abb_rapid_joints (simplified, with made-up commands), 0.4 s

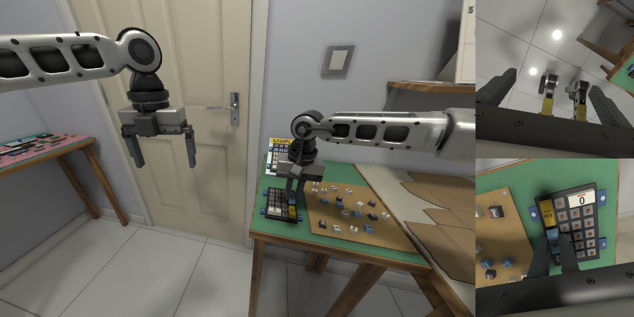R joints 107 35 -107 91 -76 83 -113, 482 -161 38, 0 0 -100, 24 97 0, 15. L joints 122 37 -101 92 115 -97 54, 447 164 172, 0 0 -100, 0 -100 0, 110. Torso joints 260. Base. Camera 131 0 354, 88 0 -48, 0 -100 0
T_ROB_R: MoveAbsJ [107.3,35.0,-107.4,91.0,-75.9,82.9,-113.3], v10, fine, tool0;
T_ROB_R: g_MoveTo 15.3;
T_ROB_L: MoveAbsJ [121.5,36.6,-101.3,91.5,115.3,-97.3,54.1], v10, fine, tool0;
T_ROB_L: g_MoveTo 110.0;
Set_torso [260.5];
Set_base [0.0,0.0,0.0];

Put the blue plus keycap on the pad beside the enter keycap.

T_ROB_R: MoveAbsJ [106.2,35.1,-107.8,91.5,-76.9,81.8,-113.0], v30, fine, tool0;
T_ROB_R: g_MoveTo 0.0;
Set_base [0.1,0.1,0.0];
